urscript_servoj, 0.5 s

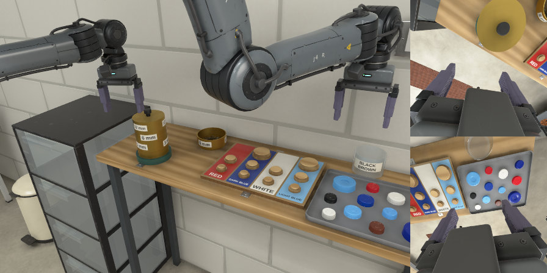R joints 11 4 26 88 -6 -100 -20, 462 -436 224, 0 0 -100, 0 -100 0, 94. L joints -20 9 -19 120 10 -99 31, 296 172 213, 0 0 -100, 34 -94 0, 94. Torso joints 702. Base. Camera -305 -511 541, 74 50 -45, 53 -84 -6
servoj([0.1991, 0.0750, 0.4478, 1.5351, -0.1080, -1.7478, -0.3470]) # right
rq_move(0) # right
servoj([-0.3489, 0.1491, -0.3253, 2.1000, 0.1716, -1.7200, 0.5384]) # left
rq_move(1) # left
set_torso([0.702])
set_base([0.000, 0.000, 0.0000])

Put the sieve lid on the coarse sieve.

halt
